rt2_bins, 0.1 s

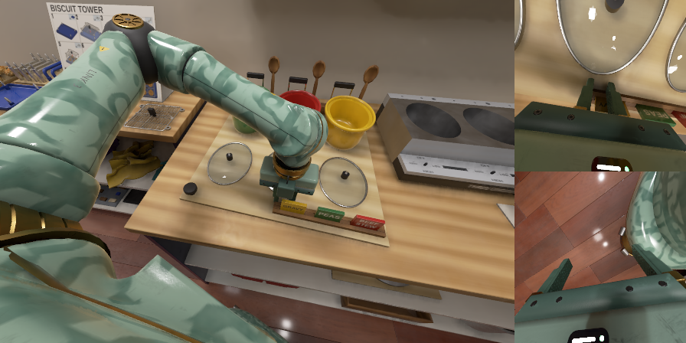R 83 -323 363, -26 0 -97, -1 100 0, 110. L 419 102 872, 2 0 -100, 28 -96 0, 24. Base. Head 30 50. Camera 180 39 1263, 55 32 -77, 50 -87 0

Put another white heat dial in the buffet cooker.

0 128 128 128 128 128 128 0 123 126 128 128 128 128 200 128 128 128 128 128
